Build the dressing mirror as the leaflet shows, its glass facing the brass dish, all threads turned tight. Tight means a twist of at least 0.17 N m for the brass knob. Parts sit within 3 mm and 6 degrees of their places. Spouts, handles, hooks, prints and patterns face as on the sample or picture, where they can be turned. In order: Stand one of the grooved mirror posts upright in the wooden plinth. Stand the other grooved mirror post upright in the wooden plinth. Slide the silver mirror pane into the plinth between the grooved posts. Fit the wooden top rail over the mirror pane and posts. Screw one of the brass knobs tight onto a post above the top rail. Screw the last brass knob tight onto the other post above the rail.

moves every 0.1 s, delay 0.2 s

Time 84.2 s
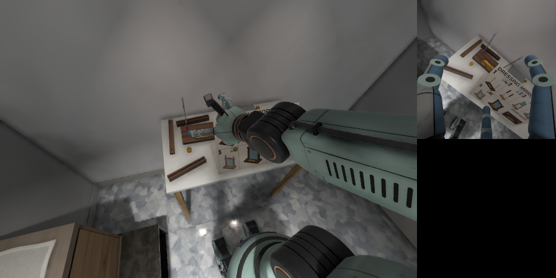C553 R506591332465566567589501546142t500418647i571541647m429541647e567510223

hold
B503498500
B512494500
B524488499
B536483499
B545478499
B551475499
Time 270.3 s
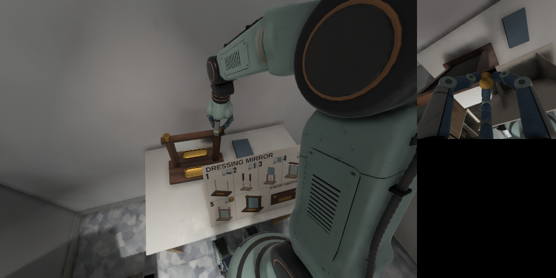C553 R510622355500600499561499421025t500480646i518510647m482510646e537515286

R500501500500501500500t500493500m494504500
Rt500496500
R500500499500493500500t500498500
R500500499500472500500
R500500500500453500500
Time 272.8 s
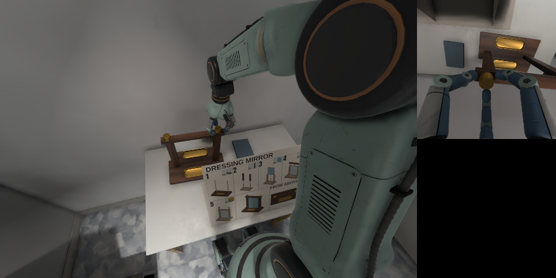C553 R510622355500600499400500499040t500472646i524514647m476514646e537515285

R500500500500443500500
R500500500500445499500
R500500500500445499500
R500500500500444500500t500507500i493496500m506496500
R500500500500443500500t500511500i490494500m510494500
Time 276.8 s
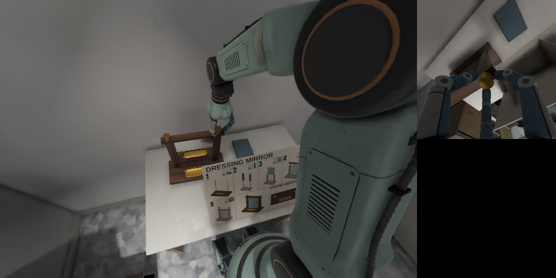C553 R510623355500600499555499416038t500473646i524513646m477513646e537516286

R500500500500453500500m499501500
R500500500500445500500
R500500500500444500500
R500500500500443500500
R500500500500444500500
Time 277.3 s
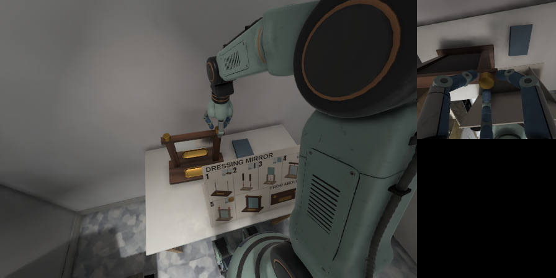C553 R510623355500600499598500480040t500472647i524514646m476514646e537516286

R500500500500444500500
R500499500500444500500
R500499500500445500500
R500500500500444500500
R500501500500443499500
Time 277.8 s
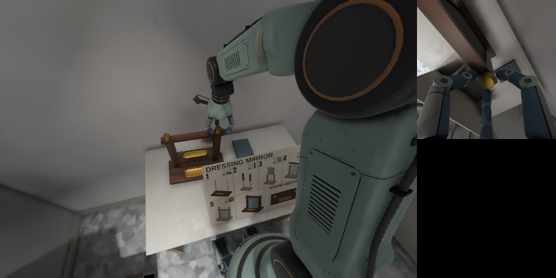C553 R510622355500600499567501575040t500472647i524514646m476514646e537515286

R500500500500444499500
R500500500499445500500
R500500500499445500500
R500500500500444500500
R500500500500444500500
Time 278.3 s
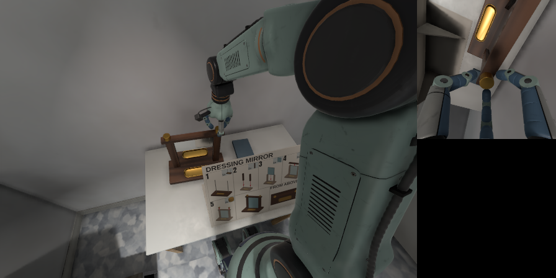C553 R510622355500600499459501591040t500472647i524514646m476514646e537516286

R500500500500444500500
R500500500500444499500
R500499500500445499500
R500500500500443500500
R500500500500443500500
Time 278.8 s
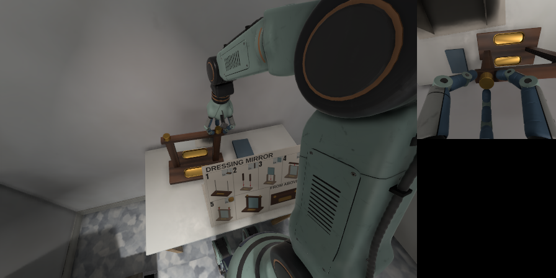C553 R510622355500600499402500521040t500472647i524514646m476514646e537515286

R500500500500444500500
R500500500500443500500
R500500500500443499500
R500500500500443499500
R500500500500443500500t500509500i494496500m507496500
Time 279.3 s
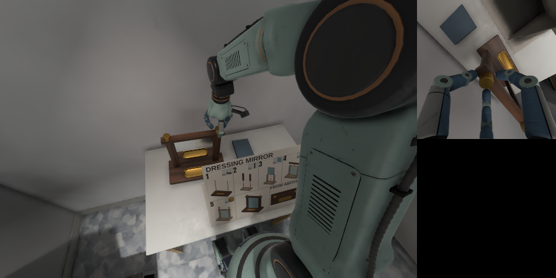C553 R510622355500600499433499426040t500472647i524514646m476514646e537515286

R500500500500444500500t500512500i490494500m510494500
R500499500500458500500t500511500i490494500m510494500
R500500500500500500500t500503500i496498500m505497500
R500500500500537500500t500503498
R500500499500553500500t500507497i494497497m507495496
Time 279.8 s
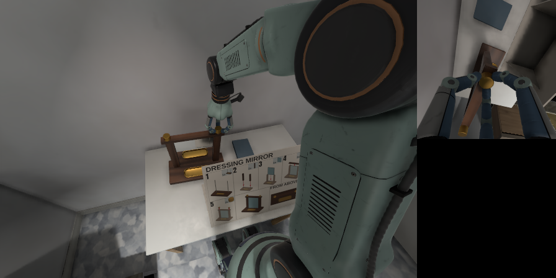C553 R510622355500600499496499400024t500481648i517510647m483511648e537515286

R500501499500557500500t500510496i490495495m510493494
R500500500500557500500t500511495i488495494m512492493
R500500500500556500500
R500500499500556500500m511492494
R500500499500556500500
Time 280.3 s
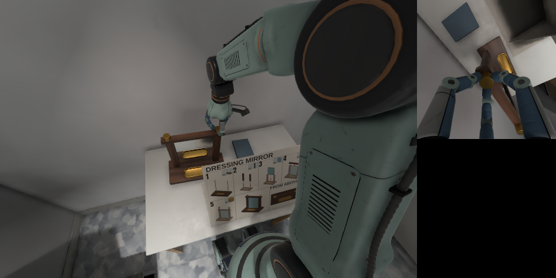C553 R510622355500600499413500451022t500482647i517509646m484510647e537516286

R500500500500557501500
R500500500500556501500
R500500500500555500500
R499500500500557500500
R499500500500556500500
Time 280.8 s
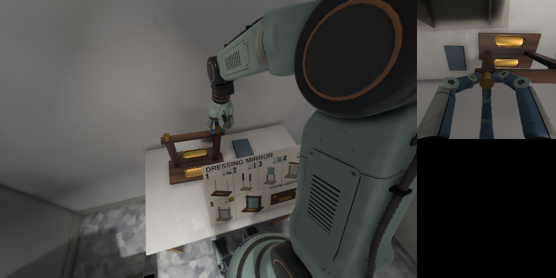C553 R510622355500600499414500551022t500482647i517509646m483510647e537516286

R500500500500556500500
R500500500500556500500
R500500500501556500500
R500500500501556500500
R500500500500556501500i488496495m511491494
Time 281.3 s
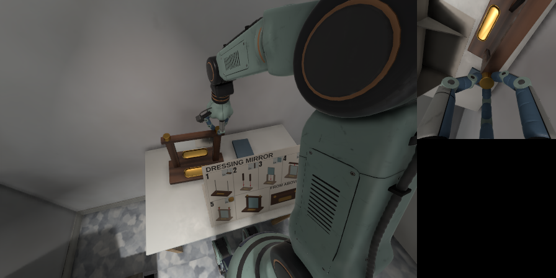C553 R510622355500600499501501600022t500482647i517509646m483510647e537515286

R500500500500556501500
R500500500500555500500
R500500500500556500500
R501500500500556500500
R501500500500557500500
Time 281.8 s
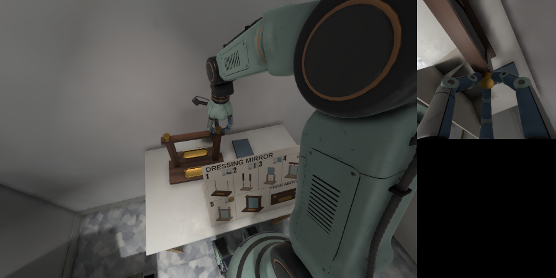C553 R510622355500600499591501541022t500482647i517509646m483510647e537516286

R500500500500557500500
R500500500501555500500
R501500499501555500500t500506498i492497497m508495497
R501500499500556500500t500501499i498499499m502499499
R500500500500549500500t500499500i501501500m499501500
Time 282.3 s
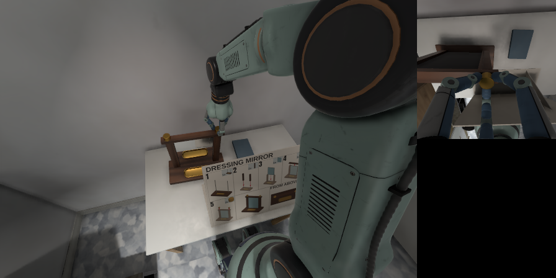C553 R510622355500600500587500450022t500482647i517509646m483510647e537515286

R500500500500528500500t500497500i503502500m497502500
Rt500493500i505504500m494503500
Rt500491500i507506500m493503500
Rt500494500i504503500m495502500
hold
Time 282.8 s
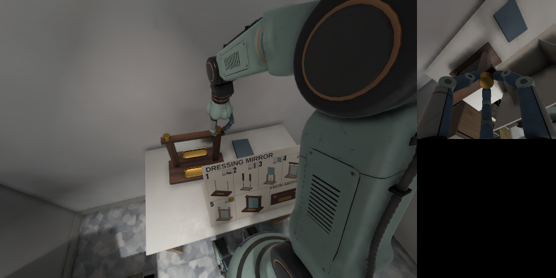C553 R510622355500600499555499417038t500473647i523514647m477513647e537516286

R500500500500489500500
R500500500500468500500
R500500500500451500500
R500500500500445500500
R500500500500444500500
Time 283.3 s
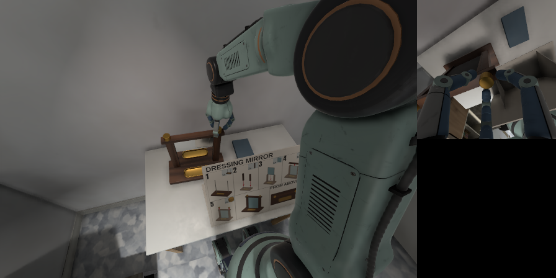C553 R510622355500600499584500446040t500472647i524514647m475514647e537515286

R500500500500443500500
R500500500500444500500
R500501500500444500500
R500501500500444499500
R500500500500444499500
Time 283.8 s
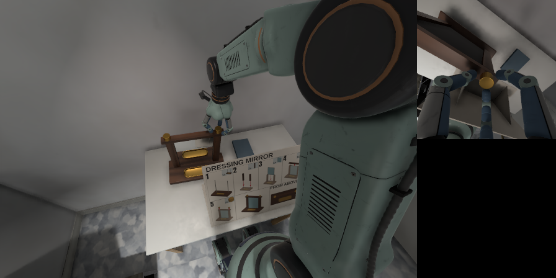C553 R510623355500600500584501555040t500472647i524514647m475514647e537515286

R500500500499444500500
R500500500499443500500
R500500500500444500500
R500500500500444500500
R500500500500444500500
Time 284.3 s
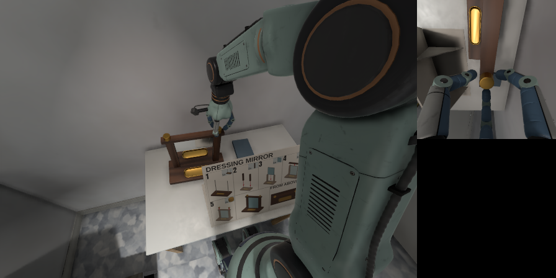C553 R510623355500600499504501600040t500472647i524514647m475514647e537516286

R500500500500444500500
R500500500500445499500
R500500500500443499500
R500500500500444500500
R500500500500445500500
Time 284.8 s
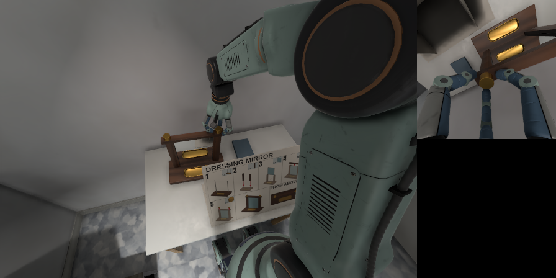C553 R510623355500600499411500545040t500472647i524514647m475514647e537516286

R500500500500445500500
R500501500500444499500
R500501500500443499500
R500500500500444500500
R500500500500444500500
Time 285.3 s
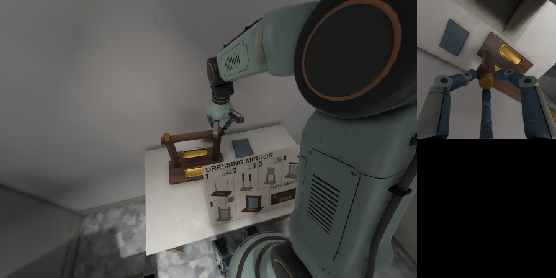C553 R510623355500600499411500454040t500472647i524514647m475514647e537516286

R500500500500444499500
R500500500500444499500t500512499i491495500m510494499
R500500500500444500500t500514499i490494500m511494499
R500500500500465500500i490494500m510494500
R500500500500508500500t500503498i496498498m504498498
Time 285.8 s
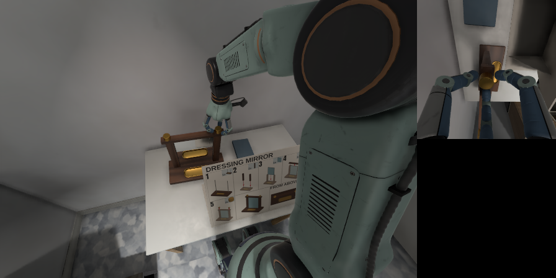C553 R510623355500600499494499400025t500480647i518511647m482510647e537516286

R500501499500542500500t500507495i490494493m511495493
R500501500500555500500t500513493i483491489m517490489
R500500500500555500500t500514493i483491490m517490490
R500500500500556501500
R500500500500546501500
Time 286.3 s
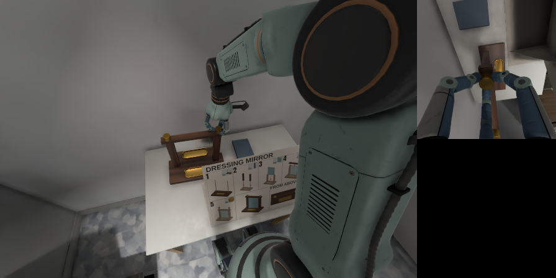C553 R510623355500600499438500421021t500481646i517509646m484509646e537516286

R500499500500524500500m516490491
hold
hold
hold
hold
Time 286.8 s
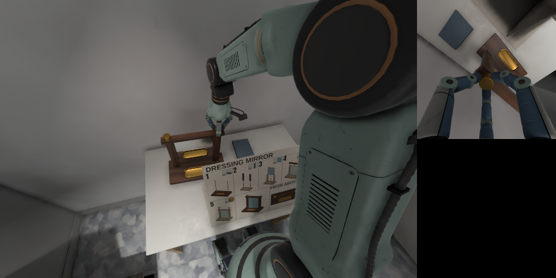C553 R510623355500600499411500454021t500482646i517509646m484509646e537516286

R500499499
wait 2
R500499499500523500500
R500499499500547500500
R500499500500555500500
R500499500500556500500
R500499499500557500500i482493491m515489491
R500499499500553501500
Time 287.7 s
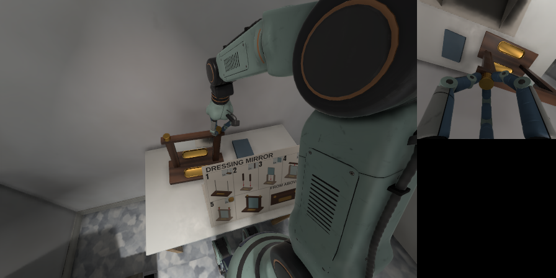C553 R510623355500600499401500516021t500482646i517508646m485510646e537516286

R500499499500533501500m514487491
R499499499500512500500
Ri481494490m512485491
hold
R500499500500502500500i481496491m512484490
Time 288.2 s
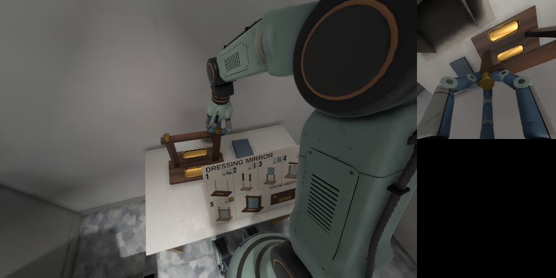C553 R510623355500600499428501570021t500481646i517507646m486511646e537516286

R500499500500514500500
R500499500501526500500
R500499500501531500500i482497491m512482490
R501499500500530500500
R501499500500519501500i482499492m510479490
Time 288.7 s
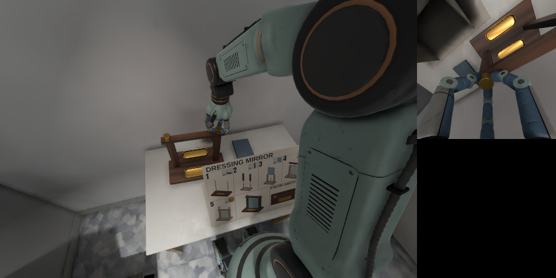C553 R510623355500600500453500588021t500482646i516506645m486513646e537516286

hold
R501499499500501500500i481501492m509477490
hold
R501499500500503500500i481502492
R501499500500514500500
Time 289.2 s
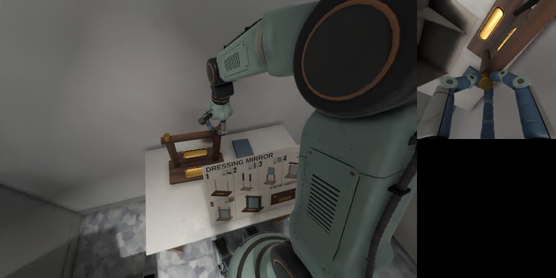C553 R510623355500600499468501595021t500482646i517506645m486513646e537516286

R501499499500526500500
R501499499500532500500
R501499499500530500500i481503492
R501499499500519500500
R501499499500508500500i480505492m508476489
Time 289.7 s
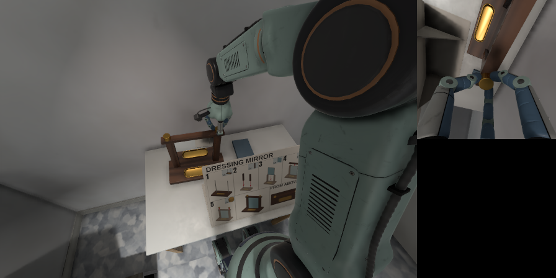C553 R510623355500600499504501600021t500481646i517506645m487514645e537516286

hold
hold
R501499499500510500500
R501499499500517500500
R501500499500514500500
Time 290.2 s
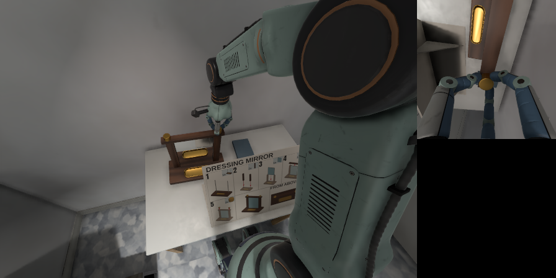C553 R510623355500600499516501599021t500481646i516506645m487515645e537516286

Rt501515493i490494495m508476490
Rt501515493i498489498
R500500499i500488498
R500500499500501500500i499487498
R500500499500509500500
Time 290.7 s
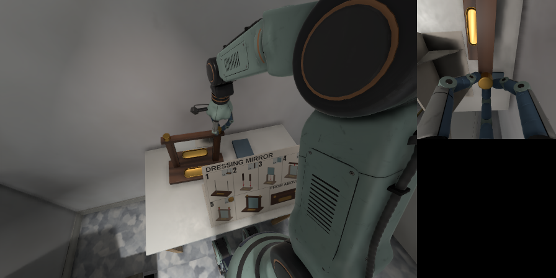C553 R510623355500600499532501595021t500479646i507515643m484508645e537516286

R499500499500515500500i499487497m510484491
R499500499500511500500
R499500499500505500500t500517492i499487497
Rt500518491i497485496m511490493
Rt500518491i496483495m511496495
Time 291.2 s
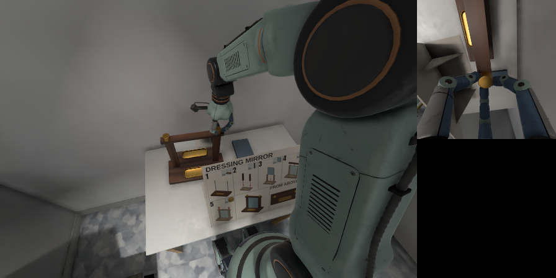C553 R510623355500600499547501588021t500479646i511514645m483499643e537516286

R498501500500501500500t500517492i496482494m512498495
R498501500500508500500
R499501500500515500500i497480494m512498495
R499501500500511500500
Ri494481493m510498496
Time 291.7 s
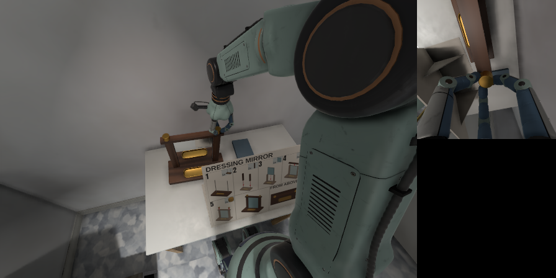C553 R510623355500600500557500582020t500479646i514512645m485502644e537515286

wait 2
Rt500509496i494493497m505499498
Rt500499500i499500500m500499500
Rt500498500i502501500m498501500
R499501500499500500500t500496500i504501500m496502500
Rt500492500i509503500m491507501
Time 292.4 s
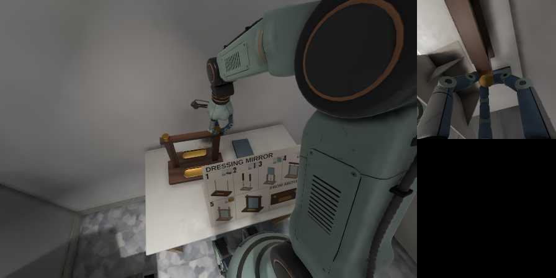C553 R510623355500600500560500580023t500478647i516513646m485503644e537515286

Ri509502501m490510502
Rt500496500m493508502
hold
Rm499503501
hold
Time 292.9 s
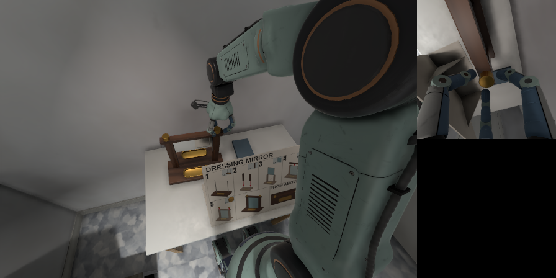C553 R510623355500600499560501580044t500470647i526515647m475515646e537516286

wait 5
R498500501t500503499i497498499m503498499
R497500501t500507498i492495497m508495497
R497500500t500510500i491495500m509495500
Rt500510501i492495501m508495501
R500500500t500509501i493495501m507496501
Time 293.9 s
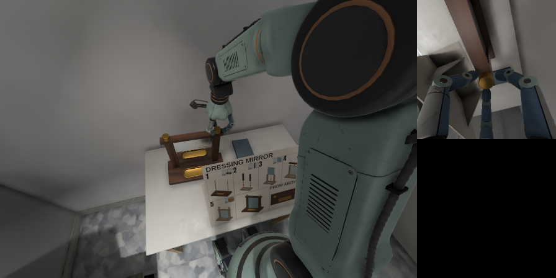C553 R509623355500600499560501580030t500477645i520512645m481511645e536516286

Rt500501499i497498498m503498498
Rt500504496i492495495m508495495
R500501500500503500500t500509493i486492491m514492491
R500500500500517500500t500510495i487493493
R500499500500529500500t500509496m512494493
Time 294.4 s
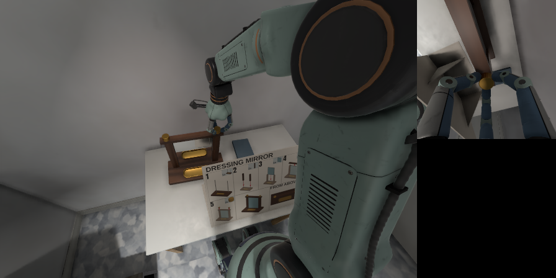C553 R509623355500600499561501579022t500481645i517509646m484509645e536516286

R500499500501522500500m511493494
Rt500511495i484495492m511489493
R500499500500501500500i483496491m511487492
Ri483497492
R500499500500502500500m511486492
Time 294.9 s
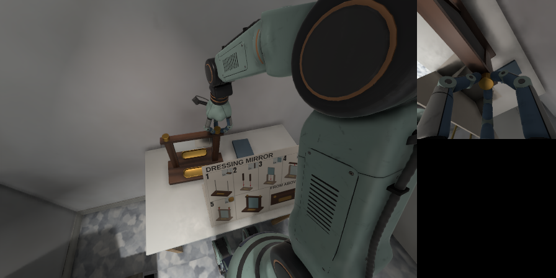C553 R509623355500600499581500559022t500481645i517507645m486512645e537516286

R500499500500509500500
R500500500500515500500
R500500500500512500500i484498493m510485492
R500499499500505500500
Ri484500493m509483492
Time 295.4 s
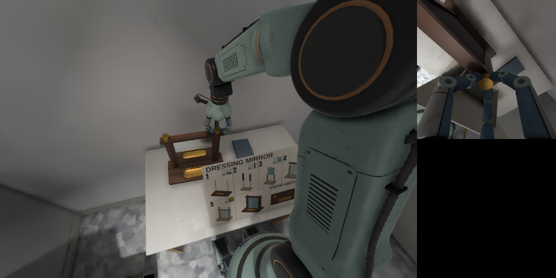C553 R509623355500600499589500546021t500481645i516506645m486512645e536516286

hold
R500500499500502500500
R500500499500509500500i483500493m508481492
R500500499500516500500
R499500499500512500500
Rt500512495i483502493m507479491
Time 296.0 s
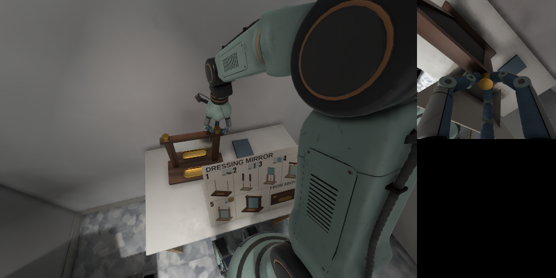C553 R509623355500600499592500538021t500481645i516506645m486512645e536516286

R500500499500502500500
hold
Rt500509496i490498495m508486493
Rt500503499i496501499m502495499
Rt500499500i501501500m499500500
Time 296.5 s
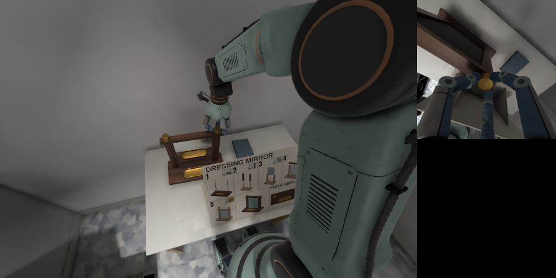C553 R509623355500600499595500531022t500480645i517506645m487513645e536516286

Rt500497500i502502500m496501500
Rt500495500i503503500m495501500
Rt500492501i507507501m490502501
Ri507507501m491501501
Ri505505501
hold
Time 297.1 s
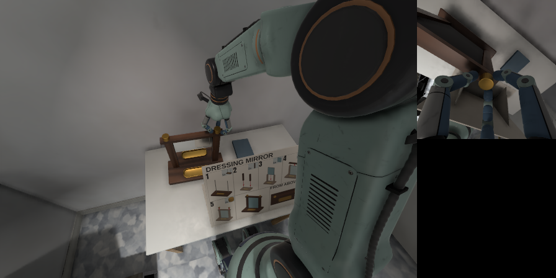C553 R509623355500600499595500530041t500471646i525513646m477515646e536516286

Rt500499500
hold
Rm499500500
hold
R500499500t500493500i506504500m494503500
R500494500t500487500i512507500m488506500
R500487500
R500477499
R501468495
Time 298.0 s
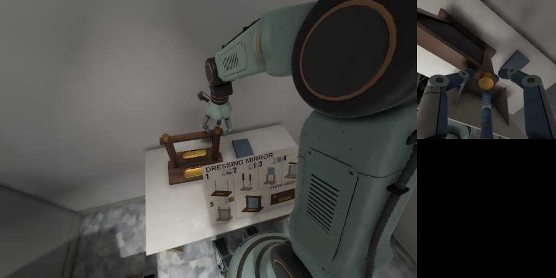C553 R509622355500600499595500530061t500461647i533519646m467519646e537515285

R504462485
R508459476
R510458471
R510460470
R507468476
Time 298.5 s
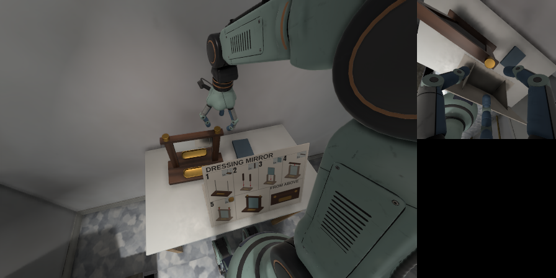C553 R512600346500600500595500531070t500457646i537521646m463521646e543509270

R505478483
R503490492
R501497498
hold
hold
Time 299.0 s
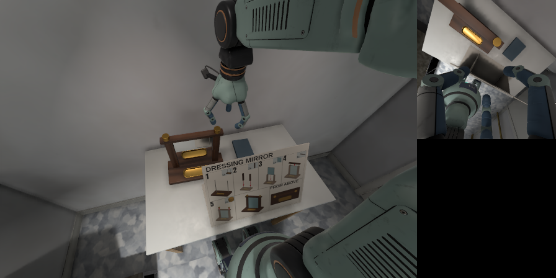C553 R514590338500600499595500531070t500457646i537521646m463521646e547507261

hold
hold
hold
hold
hold
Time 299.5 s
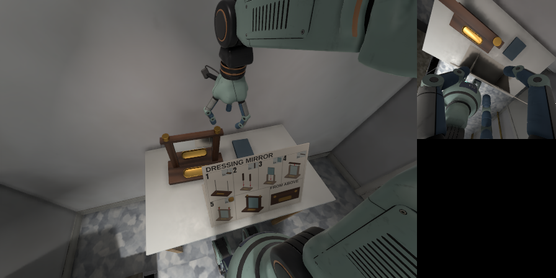C553 R514590338500600499595500531070t500457646i537521646m463521646e546507261

hold
hold
hold
hold
hold
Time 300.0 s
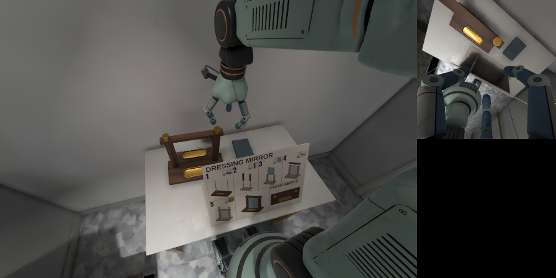C553 R514590338500600499595500531070t500457646i537521646m463521646e546507261

done
